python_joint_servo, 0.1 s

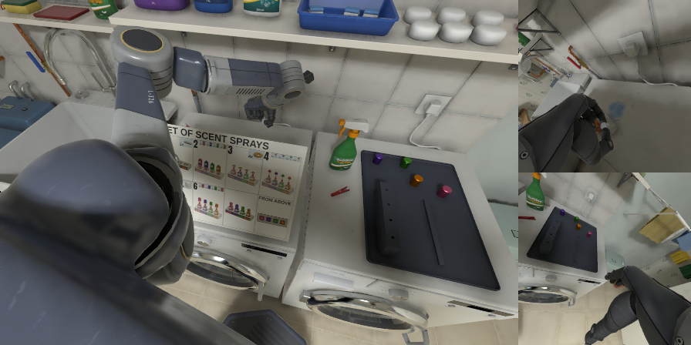R joints 95 50 -57 131 62 -101 11, 344 -342 255, 0 0 -100, 100 0 0, 96, tips 15 -12 123, 21 106 124, 4 106 125, -13 107 122, -28 104 102. L joints 48 97 -109 77 66 -85 111, 554 408 186, 0 0 -100, -21 -98 0, 2, tips 18 -34 106, 19 -57 108, 7 -45 62, -10 -42 56, -22 -42 51. Torso joints 670. Base. Head 39 52. Camera 92 47 674, 48 39 -79, 63 -78 0
right.servo_j([1.664, 0.865, -1.002, 2.294, 1.082, -1.769, 0.188])
right.gripper.move(0.096)
right.move_thumb(0.015, -0.012, 0.123)
right.move_index(0.021, 0.106, 0.124)
right.move_middle(0.004, 0.106, 0.125)
right.move_ring(-0.013, 0.107, 0.122)
right.move_little(-0.028, 0.104, 0.102)
left.servo_j([0.840, 1.692, -1.896, 1.341, 1.146, -1.481, 1.936])
left.gripper.move(0.002)
left.move_thumb(0.018, -0.034, 0.106)
left.move_index(0.019, -0.057, 0.108)
left.move_middle(0.007, -0.045, 0.062)
left.move_ring(-0.010, -0.042, 0.056)
left.move_little(-0.022, -0.042, 0.051)
torso.move(0.670)
base.move(0.000, 0.000, 0.000)
head.move(0.681, 0.906)

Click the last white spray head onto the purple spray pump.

right.servo_j([1.666, 0.861, -1.007, 2.294, 1.077, -1.767, 0.184])
left.servo_j([0.935, 1.685, -1.920, 1.327, 1.135, -1.457, 1.928])
left.gripper.move(0.000)
left.move_thumb(0.019, -0.043, 0.103)
left.move_index(0.021, -0.048, 0.103)
left.move_middle(0.007, -0.045, 0.063)
left.move_ring(-0.010, -0.042, 0.057)
left.move_little(-0.021, -0.041, 0.051)
torso.move(0.671)
